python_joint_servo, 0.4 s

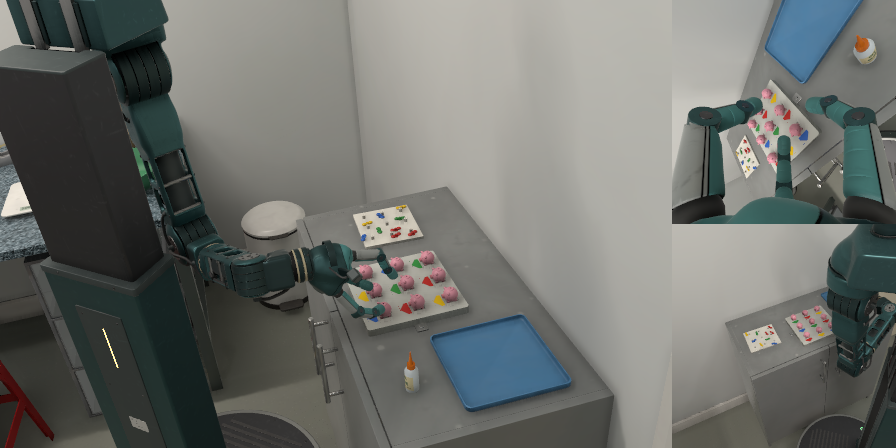R joints 117 6 102 82 -71 114, 83 -451 153, 54 -52 -66, -41 53 -74, 59, tips 0 -38 152, 33 19 152, -33 19 153. Torso joints 706. Base. Camera -816 -923 943, 72 44 -53, 46 -88 -11
arm.servo_j([2.042, 0.103, 1.788, 1.424, -1.241, 1.988])
arm.gripper.move(0.059)
arm.move_thumb(0.000, -0.038, 0.152)
arm.move_index(0.033, 0.019, 0.152)
arm.move_middle(-0.033, 0.019, 0.153)
torso.move(0.706)
base.move(0.000, 0.000, 0.000)

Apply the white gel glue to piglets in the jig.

arm.servo_j([2.175, 0.200, 1.453, 1.649, -1.037, 1.901])
